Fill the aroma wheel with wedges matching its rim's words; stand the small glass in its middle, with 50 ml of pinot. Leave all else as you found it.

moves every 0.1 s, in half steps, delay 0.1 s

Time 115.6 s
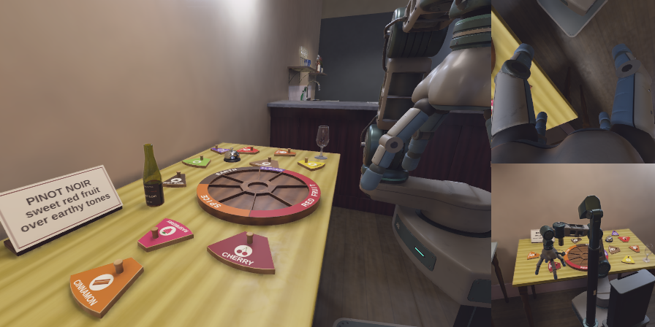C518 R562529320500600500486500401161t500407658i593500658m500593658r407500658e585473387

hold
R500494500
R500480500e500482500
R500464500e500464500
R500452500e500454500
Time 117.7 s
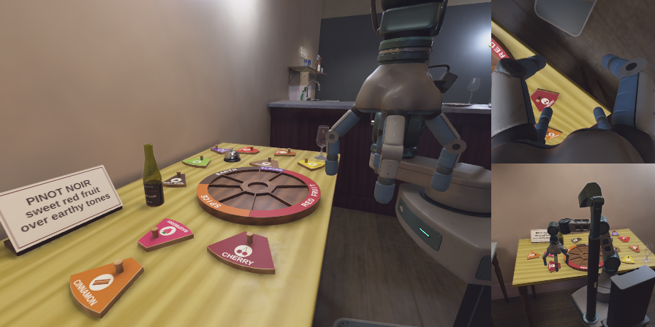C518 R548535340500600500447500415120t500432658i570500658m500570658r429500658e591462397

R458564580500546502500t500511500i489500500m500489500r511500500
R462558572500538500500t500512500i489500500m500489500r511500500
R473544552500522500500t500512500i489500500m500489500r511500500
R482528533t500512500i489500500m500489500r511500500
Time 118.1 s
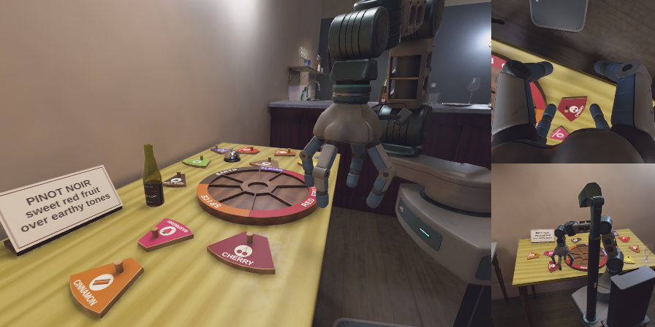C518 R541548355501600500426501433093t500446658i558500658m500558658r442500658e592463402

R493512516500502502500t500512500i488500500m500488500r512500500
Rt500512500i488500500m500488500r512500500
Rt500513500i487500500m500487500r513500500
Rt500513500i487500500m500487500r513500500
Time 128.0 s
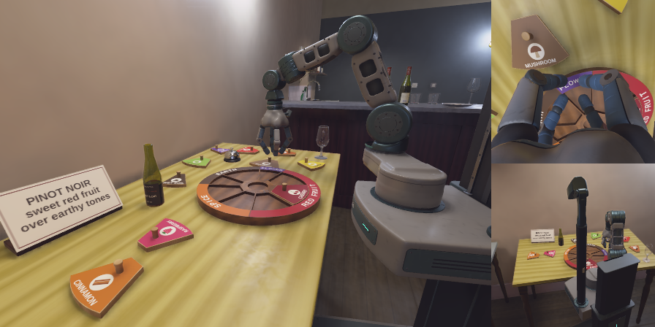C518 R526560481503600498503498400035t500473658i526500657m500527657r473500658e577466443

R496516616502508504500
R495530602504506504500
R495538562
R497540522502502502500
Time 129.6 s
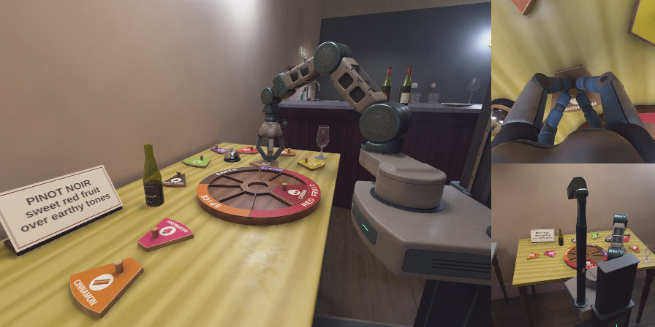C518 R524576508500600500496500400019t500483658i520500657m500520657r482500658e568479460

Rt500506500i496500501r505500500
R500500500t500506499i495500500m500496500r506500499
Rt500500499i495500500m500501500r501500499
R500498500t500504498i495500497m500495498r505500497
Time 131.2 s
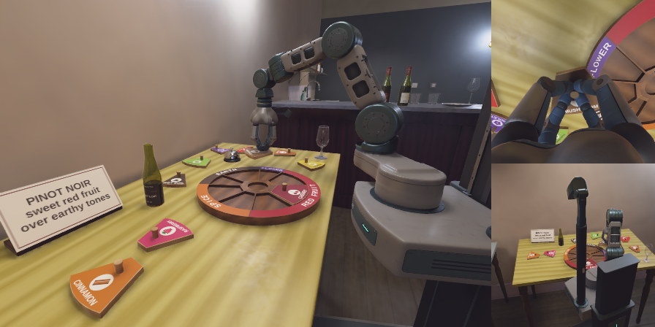C518 R514558486499600501424500435007t500490657i513500657m500516657r488500657e569468445

R473500439500572500500e491494478
R471500437498574500500
R473500439498574500500
R471500439498572500500
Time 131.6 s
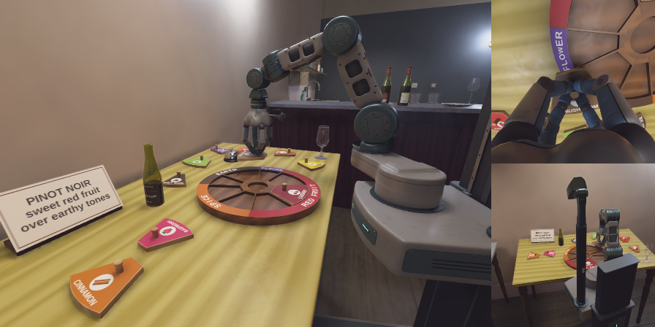C518 R508558473500600501401500484007t500490657i513500657m500516657r488500657e567466440

R471502437500572500500
R473504439500572502500
R473518439500568502500
R475534445498558500500t500512494i481501489m499479488r520501488
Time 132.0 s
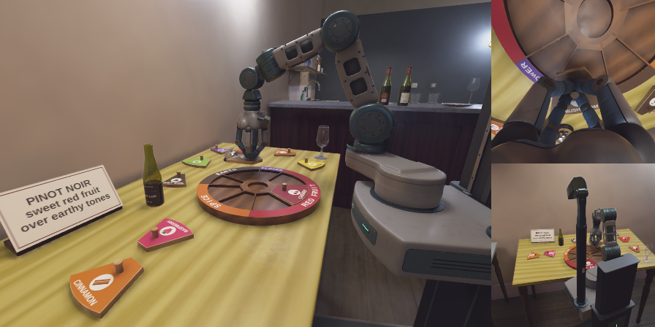C518 R502559460500600501407500536007t500490657i513500657m500516657r488500657e563464434

R484542465498536500500
R495540488500516500500
R502524500i481501489m499479488r520501488
R500508500i481501489m499479488r520501488
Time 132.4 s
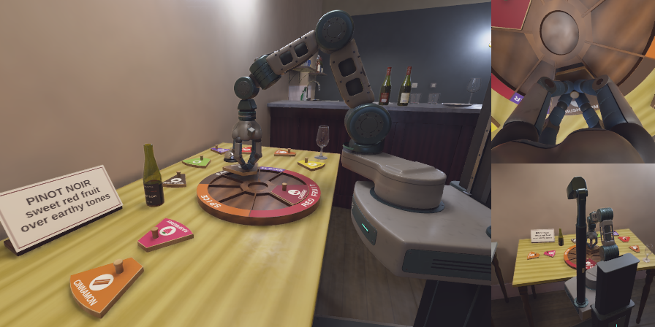C518 R499567452500600501421500562007t500490657i513500657m500516657r488500657e558465432

Ri481501489m499479488r520501488
Ri481501489m499479488r520501488
Ri481501489m499479488r520501488
R502502498502498500500i481501489m499479488r520501488
R504506498502496500500i481502489m499479488r520502488
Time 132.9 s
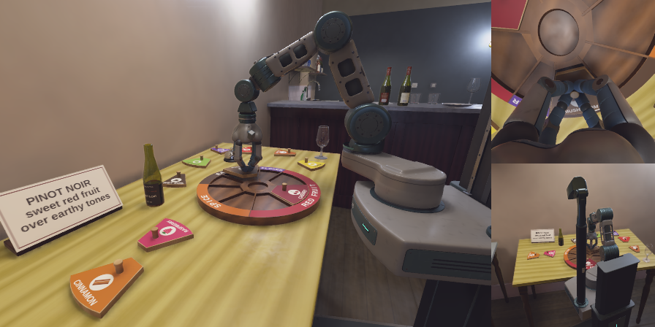C518 R499568452500600501421500562007t500490657i513500657m500516657r488500657e557465433

R504508498502496500500i481502489m499479488r520502488
R502510500i481502489m499479488r520502488
R502510500i481502489m499479488r520502488
R500510500i481502489m499479488r520502488
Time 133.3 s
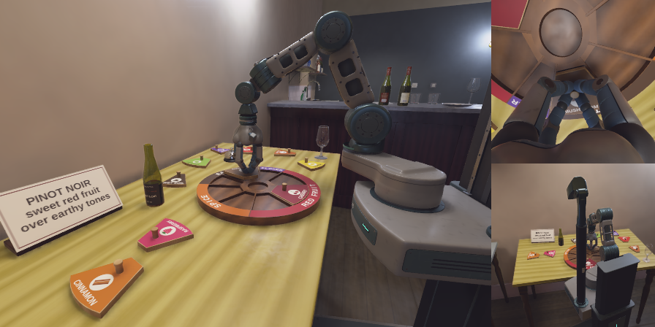C518 R499570452500600502420499560007t500490657i513500657m500516657r488500657e557466432

R500510500i481502489m499479488r520502488
R500510500i481502489m499479488r520502488
R500508500i481502489m499479487r520502487
Ri481502489m499479487r520502488
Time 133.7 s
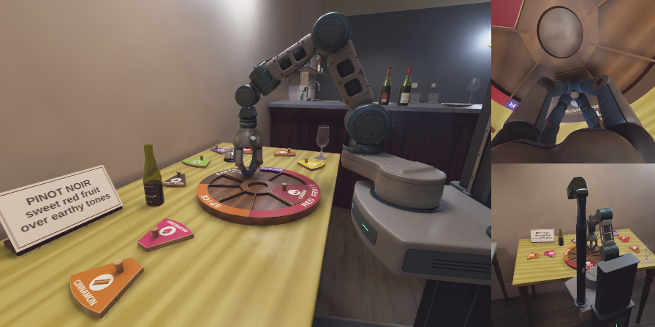C518 R499572452500600502420499560007t500490657i513500657m500516657r488500657e556466433

Ri481502489m499479487r520502488
Rt500511494i481502489m499479488r520502488
Ri481502489m499479488r520502488
Rt500506497i490501495m499489495r510501495
Rt500501500i499500500m500500499r501500500
R500496500t500498500i502500500m500502500r498500500
Rt500496500i504500500m500504500r496500500
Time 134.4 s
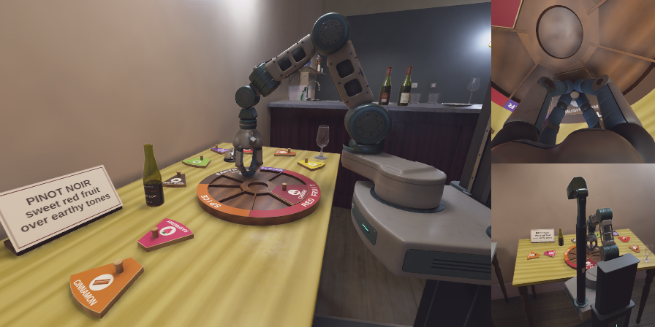C518 R499573452500600502420499560010t500489657i515500657m500518657r487500658e556466433

R500488500t500487499i511500499m500510499r490500499
R500474500t500484500i514500500m500514500r486500500
R509458514t500489500i509500500m500509500r490500500
R522444537i503500500m500501500
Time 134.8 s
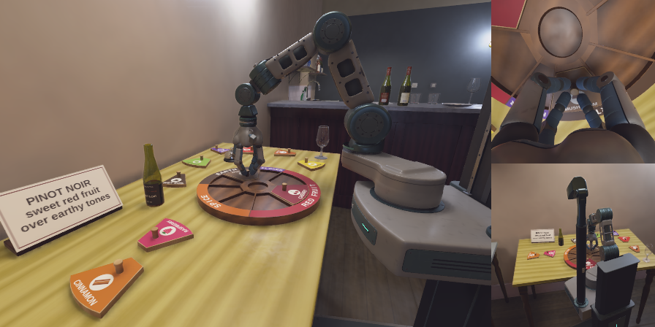C518 R499570452500600502420499560029t500478657i523500657m500526657r479500657e557465432

R538448566m500497500r499500500
R551468589i499500500e542502530
R558490603
R560498607
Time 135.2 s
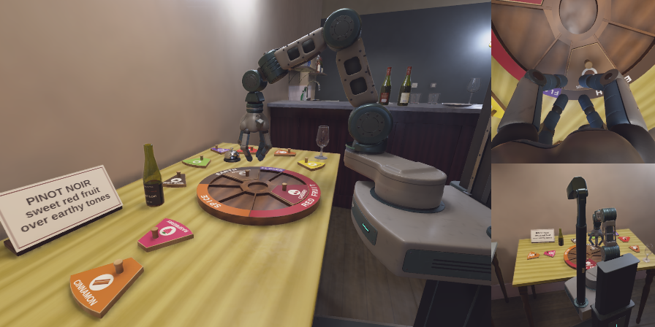C518 R508560467500600502420499560035t500474657i526500657m500527657r474500657e567464438

R560500605
R560500605500500500500
R560500607
R560500607
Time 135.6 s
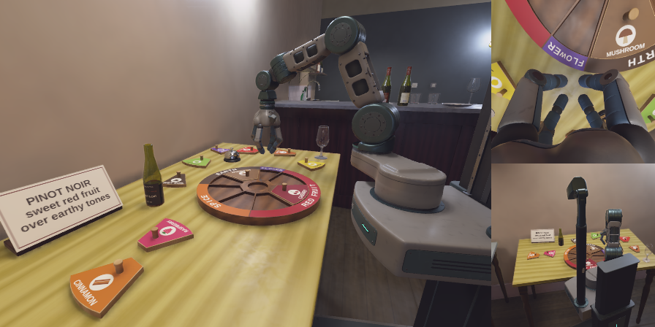C518 R520560487500600501420499560034t500474657i526500657m500527657r474500657e571466444

R560500605500500500500
R560500605
R560500605e517534559
R560500605
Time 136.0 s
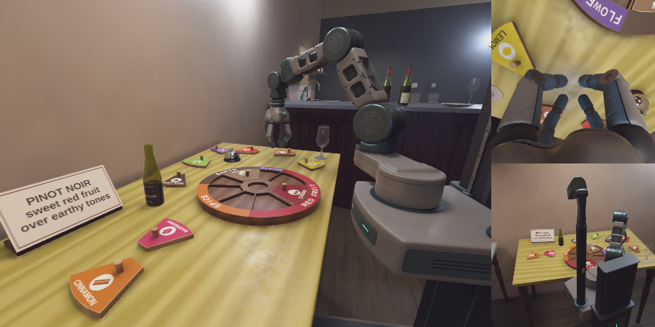C518 R533560510500600501420500560034t500474657i526500657m500527657r474500657e574470455

R560502607500500500500
R558502607
R553512599
R551524587
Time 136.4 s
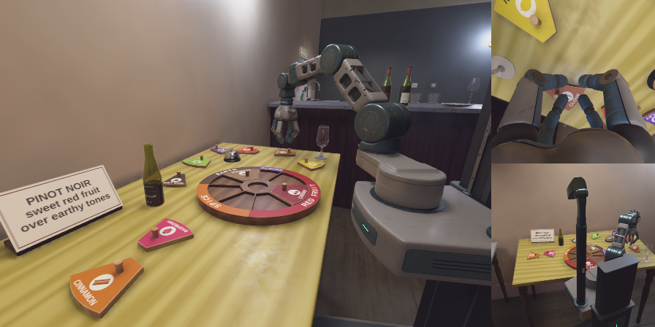C518 R547560536500600500420500560034t500474657i526500657m500527657r474500657e577483473

R535536562
R514538529
R500528506
R498512498
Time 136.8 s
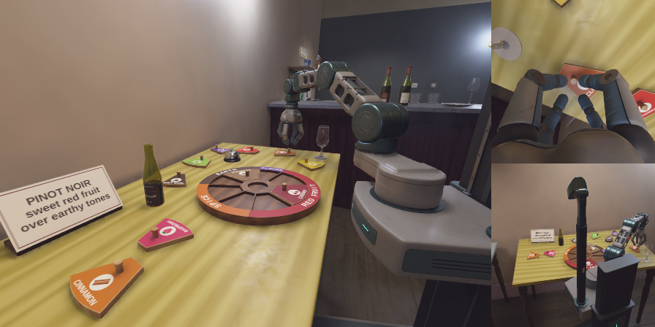C518 R553567546500600500420500560034t500474657i526500657m500527657r474500657e577491479

R498504500
hold
hold
R500498500
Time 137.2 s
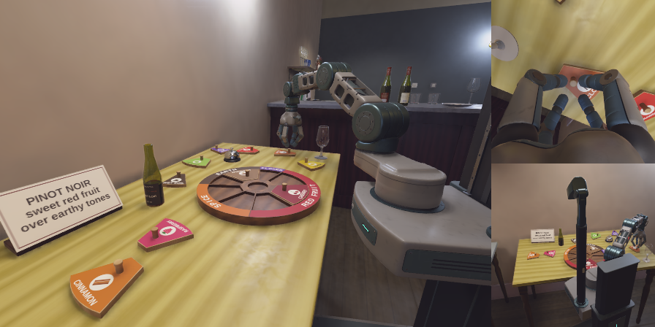C518 R553569546500600500420500560034t500474657i526500657m500527657r474500657e577491479

hold
R500498500
R500498500
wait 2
R502510498t500504500i496500500m500496500r505500500
R502522496
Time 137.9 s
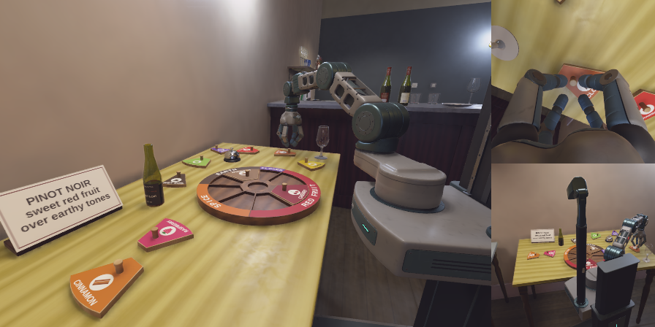C518 R553568546500600500420500560034t500474657i526500657m500527657r474500657e577491479

R502532498t500504500i496500500r505500500
R500534500t500504500i496500500m500496500r505500500
R500526500t500504500i496500500r505500500
R500516498t500504500i496500500m500496500r505500500
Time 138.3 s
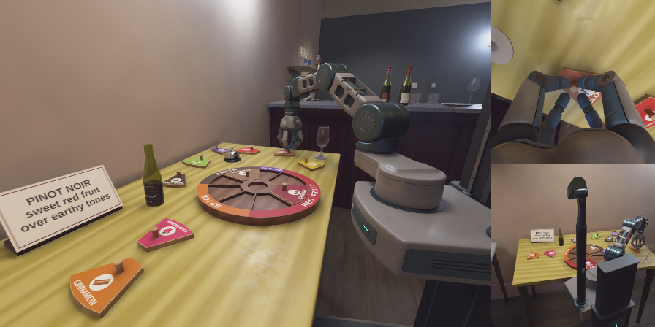C518 R553574546500600500420500560026t500478657i522500657m500523657r479500657e577492480

Rt500504500i496500500m500496500r505500500
R500502500t500504500i496500500m500496500r505500500
Rt500504500i496500500m500496500r505500500
Rt500504500i496500500m500496500r505500500
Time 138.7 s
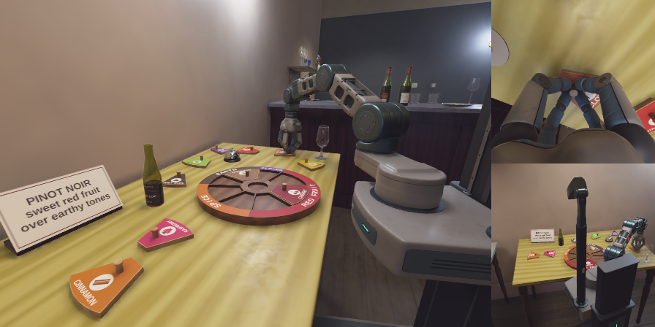C518 R553576546500600500420500560016t500483657i517500657m500518657r485500658e577493480

Rt500505500i501500500m500496500r501500499
Rt500502499i496500498m500497499r504500498
Rt500506496i488500494m500490494r513500493
R500496500t500510493i480500489m500483489r520500489
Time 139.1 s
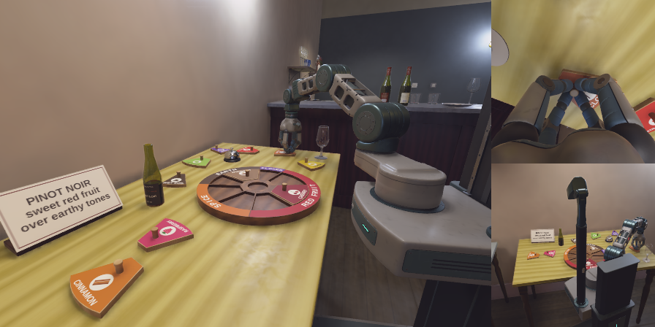C518 R553576546500600500420500560011t500486658i517500658m500516658r486500658e577493480

R500482500t500508495i485500492m500487492r515500491
R498464498m500488493r514500492
R495436486m500487493r514500492e507474484
R488416469500496500500i485500492r515500492
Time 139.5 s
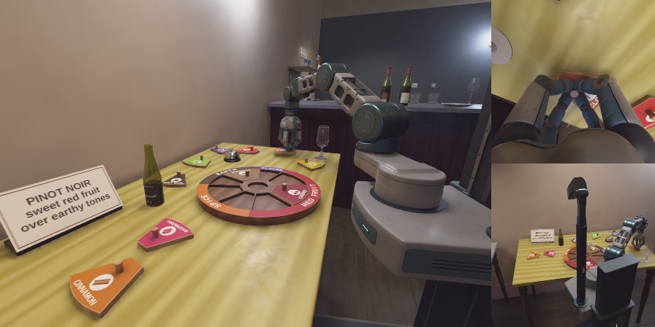C518 R553571546500600500420500560008t500487656i515500657m500515656r488500657e577490478

R475428435500488500500t500508496i484500491m500486492r516500491
R459456404498480500500t500510495i482500490m500484491r518500490
R450482386498470500500t500511494i480500488m500482489r520500488
R452494384498464500500
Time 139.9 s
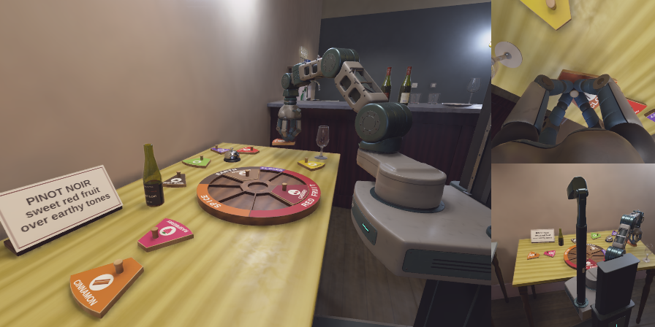C518 R546558530500600501414500551008t500488656i515500657m500514656r488500657e578476465

R452500384498462500500
R452500384498460500500m500482490e507466438
R452500384500458500500e507474442
R452498384500460500500
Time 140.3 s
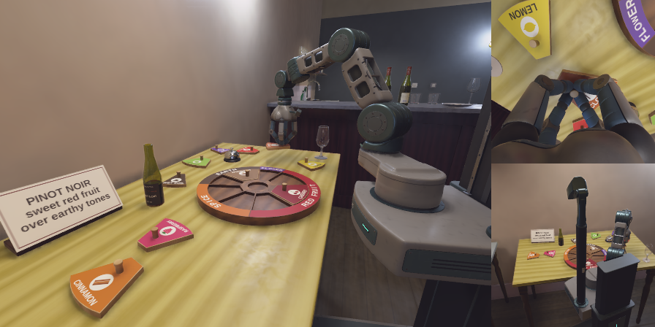C518 R537558508500600501404500527008t500488656i514500656m500514656r488500657e579469454

R450500384498460500500
R450500384498460500500
R452500386498460500500
R452498384498460500500
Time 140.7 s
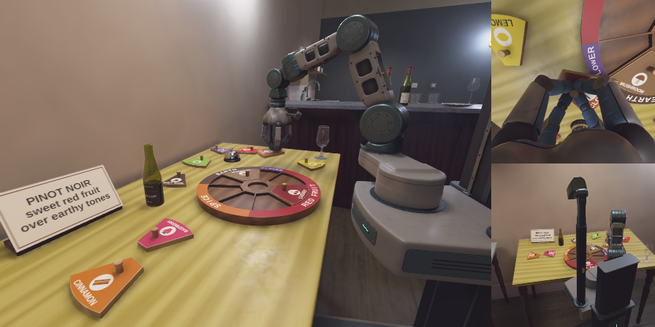C518 R527558484500600501400500498007t500488656i514500656m500514656r488500657e579464442

R450500384498460500500
R452500384498460500500
R452500386498460500500
R452498386500460500500
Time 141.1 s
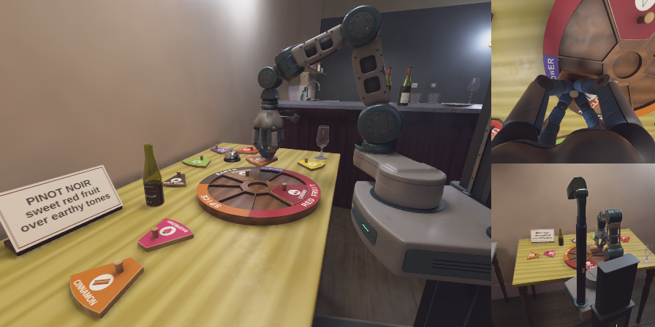C518 R515558456499600500406500465007t500488656i514500656m500514656r488500657e576461431

R450498386500460500500
R452500384498460500500
R452502384498462500500
R452506388500468500500
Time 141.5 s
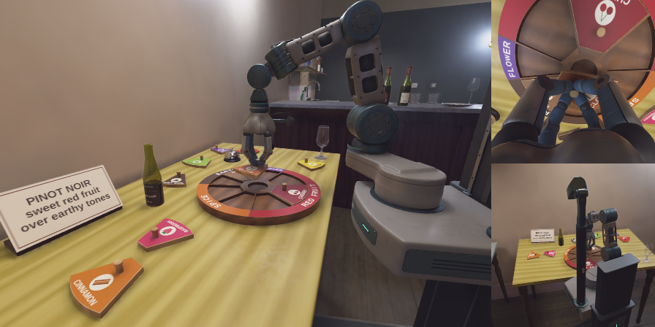C518 R505558431499600500421500439007t500488656i514500656m500514656r488500657e568461425

R459522402500476500500e453512474
R468538422498484500500
R484542457
R493538484
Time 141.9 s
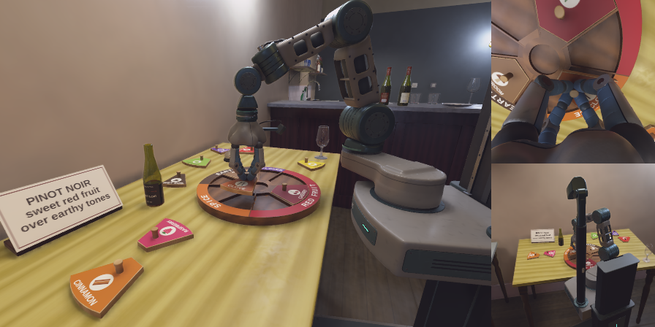C518 R497563413500600501431500427007t500488656i514500656m500514656r488500657e560463420

R500524500
hold
hold
hold
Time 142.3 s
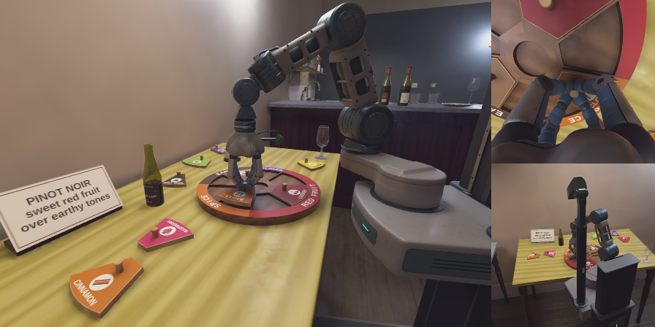C518 R497568411500600500432500427007t500488656i514500656m500514656r488500657e557464420

R500502500
R498506502
R498510502498500502500
R498510502
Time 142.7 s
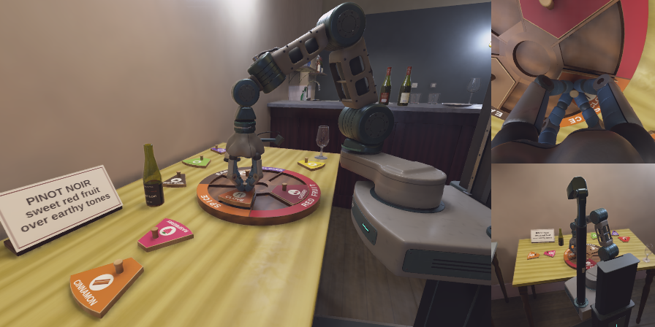C518 R496569412499600499432499427007t500488656i514500656m500514656r488500657e557464420

R500510500
R500510500
R500510500
R500510500
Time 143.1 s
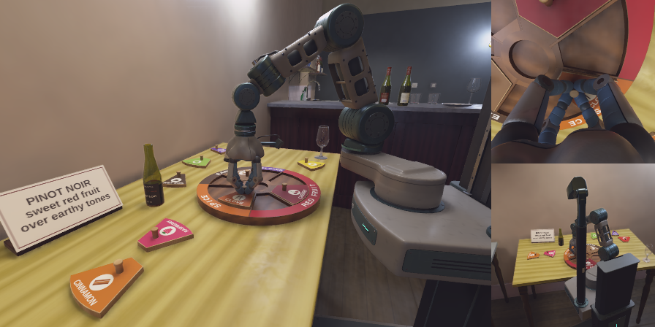C518 R496571412499600499432498427007t500488656i514500656m500514656r489500657e556465420

R500510500
hold
hold
hold
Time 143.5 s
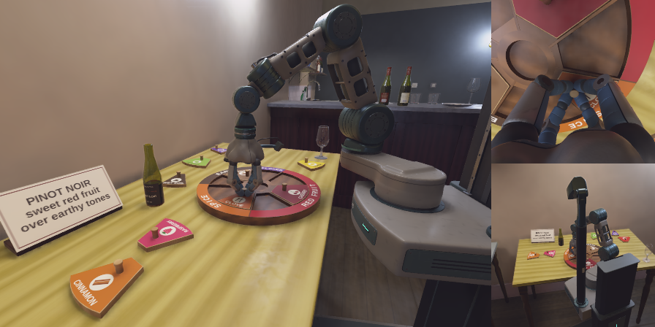C518 R496573412499600499432498427008t500488656i514500657m500514656r488500657e555465420

Rt500505498i489500495m501490495r510500495
R500498500t500499500i501500500m500499500r501500500
R500496500t500498500i502500500m500502500r498500500
R500494500t500496500i504500500m500504500r496500500
R500482500t500489500i510500499m500511499r487500499
R496466496t500489501i512500500m500513500r486500500
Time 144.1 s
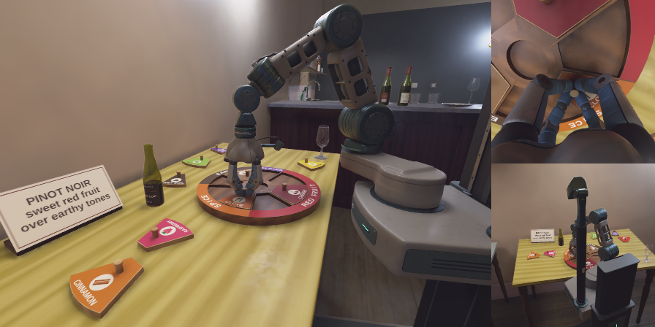C518 R496572412498600499432498427013t500485656i517500657m500517657r486500657e555465420

R479448481i508500500m500510500r490500500
R460442462i503500501m500503501
R435458441m500499501
R418480426502500498500t500499500
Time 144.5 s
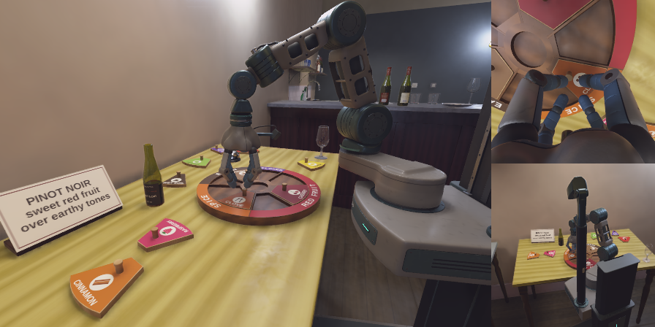C518 R490561406498600499432498427035t500474657i527500657m500528657r474500657e553464417

R410494419
R409500417
R412500419
R412500419
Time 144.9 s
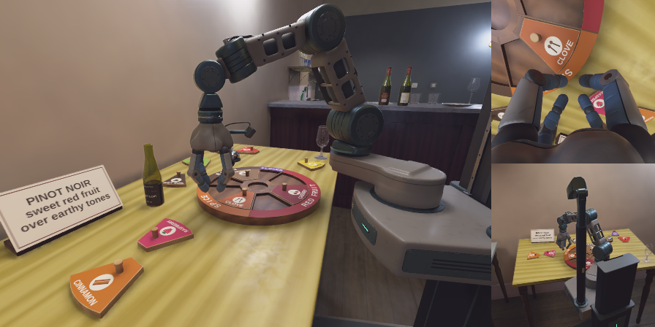C518 R474560391500600500432500427034t500474657i527500658m500527658r474500657e539469409

R411502417500500500500e419548442
R414506418
R420520428
R433532439
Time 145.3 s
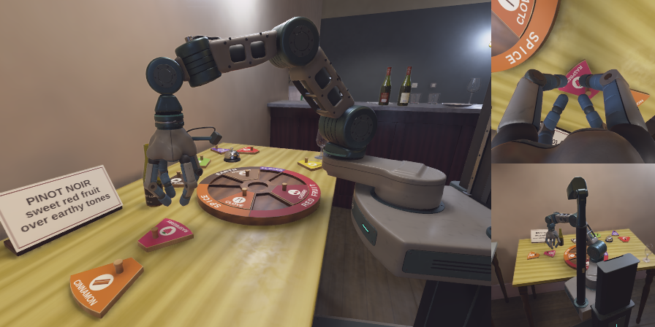C518 R453560372501600500432500427034t500474657i527500658m500526658r474500657e517481393

R462538466
R487534489
R500520502
hold
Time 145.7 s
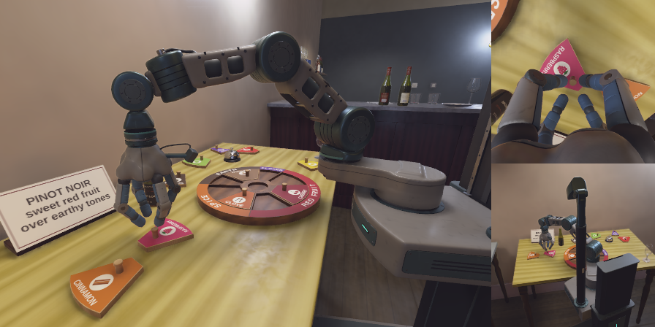C518 R446567365500600500432500427034t500474657i527500658m500526658r474500657e512486389

hold
hold
hold
hold
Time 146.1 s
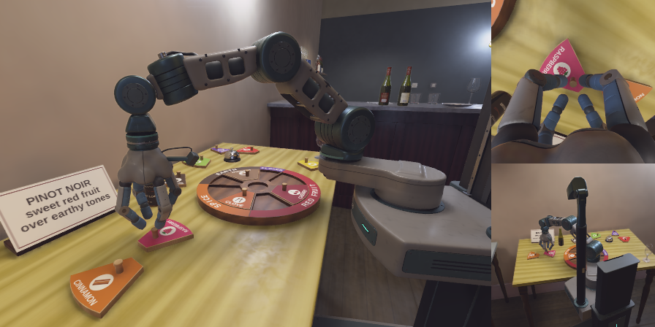C518 R446568365500600500432500427034t500474657i527500658m500526658r474500657e512486389

hold
R498500502
hold
R500502500
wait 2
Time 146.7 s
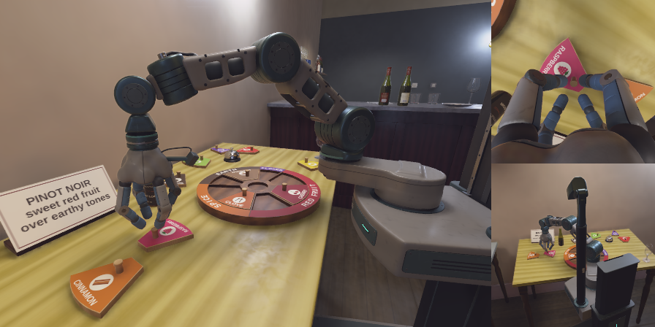C518 R445568366500600500432500427034t500474657i527500658m500526658r474500657e512486389

R500510500t500504500i495500500m500495500r504500500
R500522498
R502530498t500504500i495500500m500495500r504500500
R500532498t500504500i495500500m500495500r504500500
